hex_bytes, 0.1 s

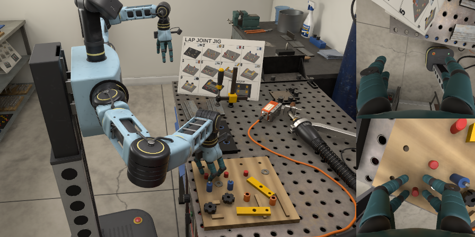R 103 739 836, 8 99 6, 58 0 -81, 26, tips 19 -21 132, 19 21 131, -19 22 131, -19 -22 131. L -74 570 1525, 0 100 0, 27 0 -96, 112, tips 19 66 131, 19 -66 131, -19 -66 131, -19 66 131. Base. Camera 777, -1 53 85, 100 1 0

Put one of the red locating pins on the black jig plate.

800800800800800800D5880084780B8007B77FC8007BC7FF8008517FF800800800800800800000800800800800800800800800800800800800800800800
